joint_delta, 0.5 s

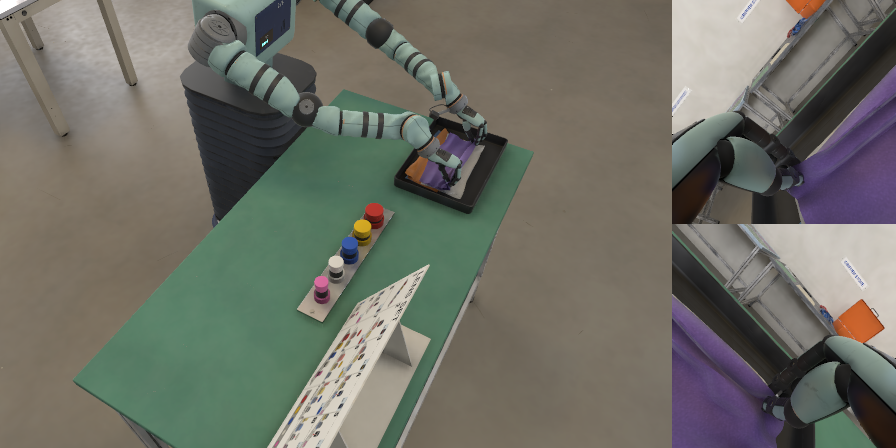R joints 69 12 -39 37 27 -50 58, 737 -87 41, 25 0 -97, 97 0 25, 0, tips 13 28 104, 19 39 104, 3 38 105. L joints 66 15 -39 41 27 -50 57, 738 111 41, 26 0 -97, -97 0 -26, 0, tips 13 -32 105, 18 -43 106, 4 -42 106. Torso joints 255. Base. Camera 970 -1185 1103, -32 57 -76, 87 49 0

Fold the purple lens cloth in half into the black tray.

R586434460266539648422500t500509497i499494497m501497498 L541468490382501578462500t501488496i499507498m500504498
